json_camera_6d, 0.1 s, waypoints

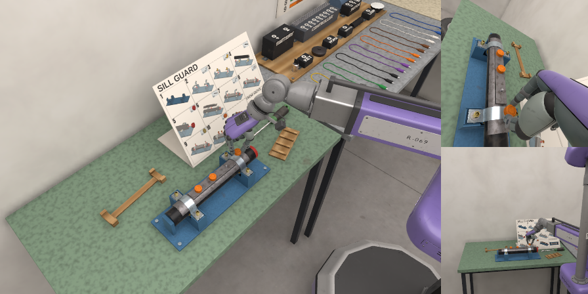R 53 9 1057, 4 65 76, -97 20 -12, 1, tips 14 33 122, 15 64 123, 7 33 70, -8 29 64, -17 31 56. Base. Camera 929, -2 -66 -75
{"arm": {"position": [0.053, 0.009, 1.057], "rotation": [0.231, 0.733, -0.640, -0.972, 0.202, -0.120], "gripper": 0.001, "thumb": [0.014, 0.033, 0.122], "index": [0.015, 0.064, 0.123], "middle": [0.007, 0.033, 0.070], "ring": [-0.008, 0.029, 0.064], "little": [-0.017, 0.031, 0.056]}, "base": [0.000, 0.000, 0.000]}

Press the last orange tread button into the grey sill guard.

{"arm": {"position": [0.016, 0.033, 1.031], "rotation": [0.257, 0.727, -0.637, -0.966, 0.210, -0.150], "gripper": 0.000, "thumb": [0.015, 0.042, 0.119], "index": [0.017, 0.055, 0.121], "middle": [0.007, 0.033, 0.070], "ring": [-0.008, 0.029, 0.063], "little": [-0.017, 0.031, 0.057]}, "base": [0.000, 0.000, 0.000]}
